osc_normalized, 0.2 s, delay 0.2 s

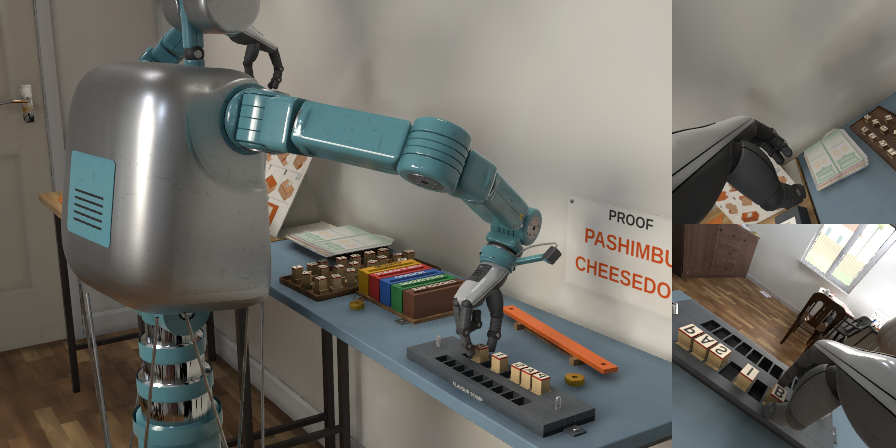R 293 -520 42, -7 -16 -99, -98 18 4, 14, tips 16 27 124, 15 67 126, 7 44 65. L 412 250 429, 0 0 -100, -100 0 0, 39, tips 15 -19 124, 24 -74 125, 6 -74 125. Base. Camera -729 -1403 589, 61 75 -24, 77 -64 -3

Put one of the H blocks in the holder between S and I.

[0.005, 0.004, 0.107, 0.000, 0.000, 0.000, 0.68, 0.000, 0.000, 0.000, 0.000, 0.000, 0.000, 0.000, 0.004, 0.012, 0.000, 0.000, 0.000, 0.000, 0.000, 0.000, 0.18, 0.000, 0.000, 0.000, 0.000, 0.000, 0.000, 0.000, 0.000, 0.000, 0.000, 0.000, 0.000]
